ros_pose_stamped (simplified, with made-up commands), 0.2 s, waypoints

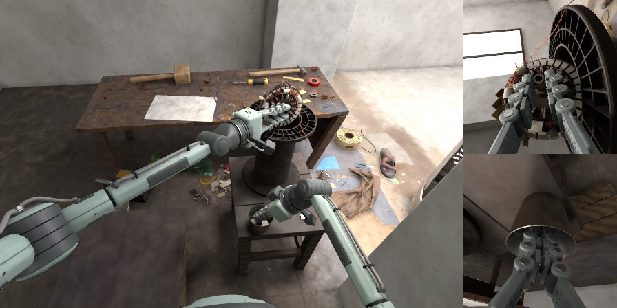R 533 -129 418, 28 38 -88, -74 67 5, 0. L 697 -200 678, 59 -80 -14, -20 3 -98, 15. Camera 148 -8 1091, 70 -7 -71, -9 -100 0
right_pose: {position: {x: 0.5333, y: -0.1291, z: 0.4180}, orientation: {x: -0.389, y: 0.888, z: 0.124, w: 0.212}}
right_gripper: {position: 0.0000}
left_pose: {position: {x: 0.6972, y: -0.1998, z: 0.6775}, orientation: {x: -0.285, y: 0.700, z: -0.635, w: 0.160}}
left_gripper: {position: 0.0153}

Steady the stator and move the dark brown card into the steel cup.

right_pose: {position: {x: 0.5344, y: -0.1282, z: 0.4170}, orientation: {x: -0.389, y: 0.888, z: 0.123, w: 0.213}}
right_gripper: {position: 0.0150}
left_pose: {position: {x: 0.6971, y: -0.1998, z: 0.6776}, orientation: {x: -0.286, y: 0.699, z: -0.636, w: 0.160}}
left_gripper: {position: 0.0000}
